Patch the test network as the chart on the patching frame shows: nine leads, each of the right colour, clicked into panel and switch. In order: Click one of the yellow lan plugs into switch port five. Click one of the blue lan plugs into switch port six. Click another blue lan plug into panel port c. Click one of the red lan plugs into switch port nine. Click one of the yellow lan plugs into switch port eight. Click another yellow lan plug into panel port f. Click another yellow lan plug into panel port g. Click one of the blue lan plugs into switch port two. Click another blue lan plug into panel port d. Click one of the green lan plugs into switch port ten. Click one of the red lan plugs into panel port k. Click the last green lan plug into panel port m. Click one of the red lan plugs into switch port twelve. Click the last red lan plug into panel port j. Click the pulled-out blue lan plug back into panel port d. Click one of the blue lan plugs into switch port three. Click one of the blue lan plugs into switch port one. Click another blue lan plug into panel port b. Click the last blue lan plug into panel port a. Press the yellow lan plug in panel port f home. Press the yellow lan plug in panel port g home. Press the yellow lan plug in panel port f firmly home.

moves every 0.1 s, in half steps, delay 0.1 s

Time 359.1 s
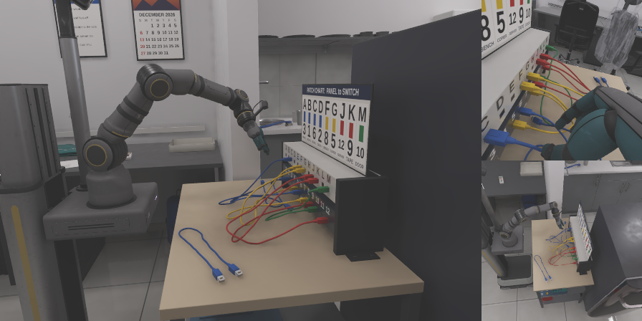C514 R522559510551586498487506401013t512522604i513558605m506537562e439501490

R422540430496510520500
R410552417495512522500
R408562415496514520500
R425568425496512517500
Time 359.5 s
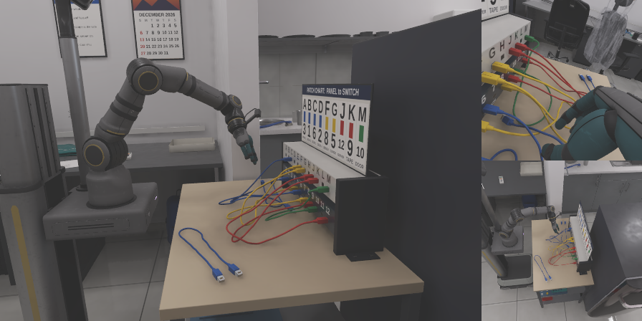C514 R510566500543590494482502402013t512522604i513558605m506537562e433497487

R442568439498508513500
R462560456
R478548471
R490530485
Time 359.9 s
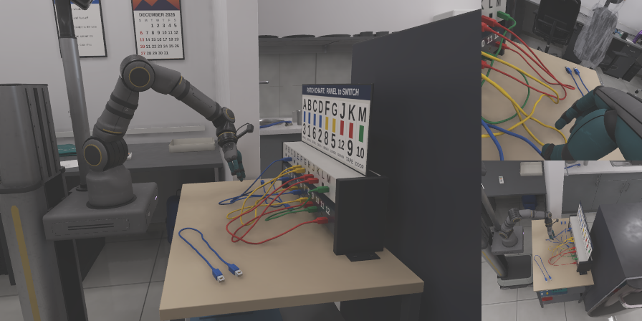C514 R500576490537593491478500403013t512522604i513558605m506537562e429495484

R496516493
hold
hold
hold
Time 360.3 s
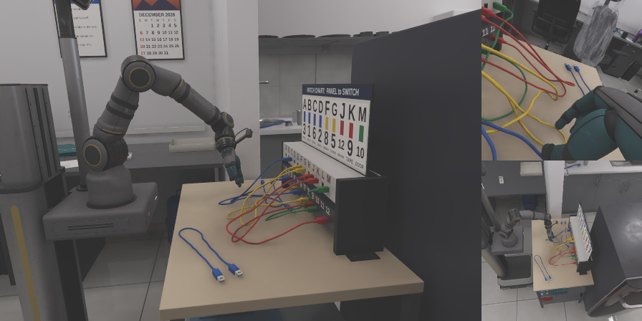C514 R499579489536593491477500403013t512522604i513558605m506537562e430495484

R506508498t501502500i500498500
R510518497
R519532494t501510498i501490498m500499499
R523544493t500499500i500499500m499499501
R528552492t500508498i501492498m500500499
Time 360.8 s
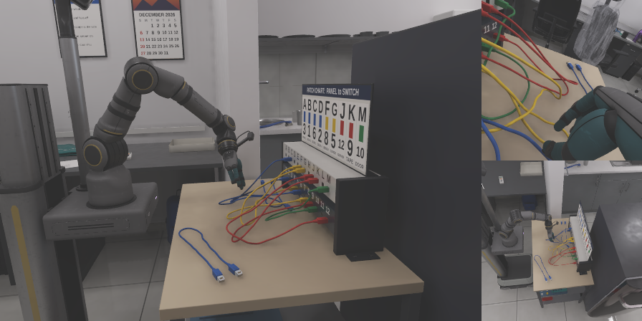C514 R501583489536593491477500403004t513527603i513552604m505536562e433497483

R526556493t499497501i499503501m500500501
R523552493t501505499i501495499m500500499
R519546494502500499500t500496501i499504501m500500501
R515536495
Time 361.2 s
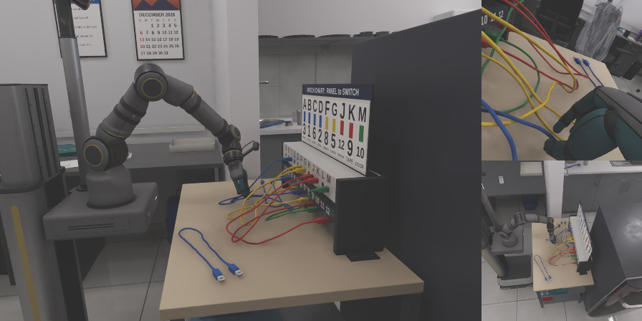C514 R505590488536593491477500403002t513529603i514550604m505536562e439501483

R511526498
R506516498
hold
hold
